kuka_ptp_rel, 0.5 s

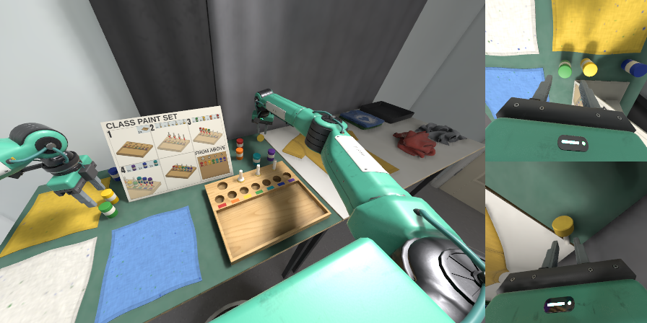R joints 85 30 -83 35 -103 80 -137, 834 -449 48, 16 -12 -98, 61 79 1, 30. L joints 95 50 -93 100 -87 90 130, 604 274 111, 1 -1 -100, 99 -17 1, 56. Torso joints 573. Base. Camera 134 -33 532, 69 -29 -66, -39 -92 0

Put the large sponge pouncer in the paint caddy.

R: PTP_REL {A1 -1.76, A2 -2.64, A3 0.09, A4 -5.96, A5 0.31, A6 -2.52, A7 -2.79}
R: GRIP(19.7)
L: PTP_REL {A1 0.01, A2 0.02, A3 0.00, A4 0.05, A5 0.00, A6 0.00, A7 0.03}
